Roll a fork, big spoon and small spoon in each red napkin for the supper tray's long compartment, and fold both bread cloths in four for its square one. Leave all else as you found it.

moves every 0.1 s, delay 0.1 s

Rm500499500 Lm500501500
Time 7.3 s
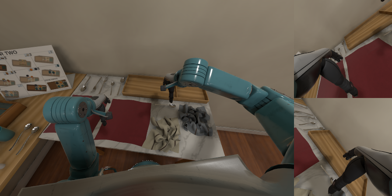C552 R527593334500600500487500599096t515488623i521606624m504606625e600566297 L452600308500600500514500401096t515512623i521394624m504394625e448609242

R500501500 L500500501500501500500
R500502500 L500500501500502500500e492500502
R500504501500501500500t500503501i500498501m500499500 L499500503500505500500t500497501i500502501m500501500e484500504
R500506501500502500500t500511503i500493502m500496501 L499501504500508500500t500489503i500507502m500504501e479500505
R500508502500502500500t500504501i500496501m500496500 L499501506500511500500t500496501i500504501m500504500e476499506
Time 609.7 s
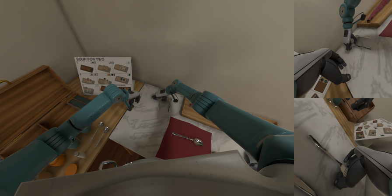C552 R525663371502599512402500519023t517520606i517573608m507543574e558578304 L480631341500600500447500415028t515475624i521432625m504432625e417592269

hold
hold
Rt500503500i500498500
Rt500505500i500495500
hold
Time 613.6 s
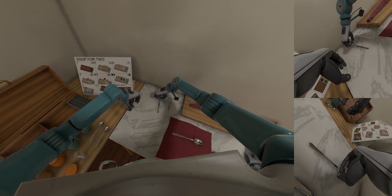C552 R525656371502599512402500519000t518538607i519551608m507543574e569580302 L480631341500600500447500415028t515475624i521432625m504432625e417592269

R500501498499500500500t500500499
R499501496498500500500i499504500
R499502493497499501500t500497500i499504500
R499503490496499501500t500498500i500503500
R499504489496500501500t500496500i499505500
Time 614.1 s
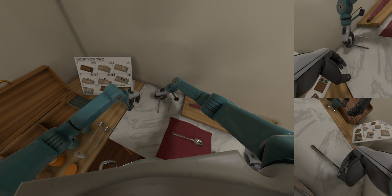C552 R525657368502600508402500518000t517537606i518557608m507543574e569580302 L480631341500600500447500415028t515475624i521432625m504432625e417592269

R499504489496499501500t500498500i500502500
R498504490496499501500t500495500i499505500
R498504491496499501500t500497500i500502499
R498505492t500496500i499503500
R499505494498500500500t500498500i500502500
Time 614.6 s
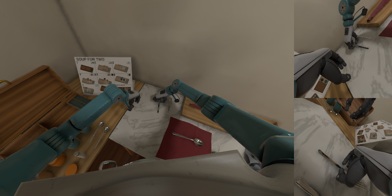C552 R524659362500600501401500517006t517532606i518562608m507543574e570582300 L480631341500600500447500415028t515475624i521432625m504432625e417592269

R500505496
R499505498
R499506498
R500506498
R500505498i500499500
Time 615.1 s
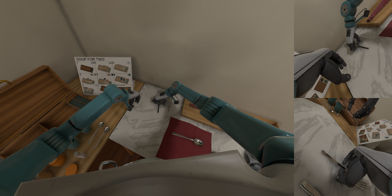C552 R524662361500600500402500517008t517531606i518564608m507543574e569583300 L480631341500600500447500415028t515475624i521432625m504432625e417592269

R500503499
hold
hold
Rt500505500i500495500
hold
hold
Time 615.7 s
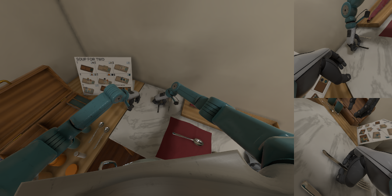C552 R524663361500600500402500518005t517533606i518561608m507543574e568583300 L480631341500600500447500415028t515475624i521432625m504432625e417592269

Ri500495500
Rt500501500
Rt500502500i500496500
Rt500498500i500499500
Rt501501499i501498499m500500498
Rt501501498m500500497
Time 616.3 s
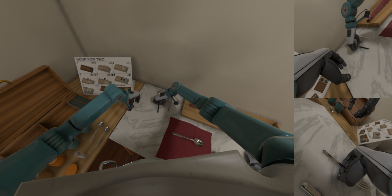C552 R524663361500600500402500517000t517535607i519556608m507543574e568583300 L480631341500600500447500415028t515475624i521432625m504432625e417592269

Rt501504498i501497499m500500497
Ri500497499m500500497
Rt500503499m500500497
Rm500500497
Rm500500497
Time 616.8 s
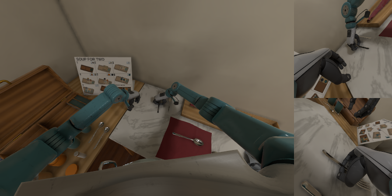C552 R524663361500600500402500517000t518536606i519555607m507543569e568583300 L480631341500600500447500415028t515475624i521432625m504432625e417592269

Rm500500497
Rm500500497
hold
R501499500
R501495500
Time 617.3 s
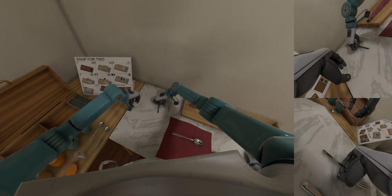C552 R524663360500600500402500517000t518536606i519555607m507543565e569583300 L480631341500600500447500415028t515475624i521432625m504432625e417592269

R500492500
R500491500
R499491499
R500490500
R500490500
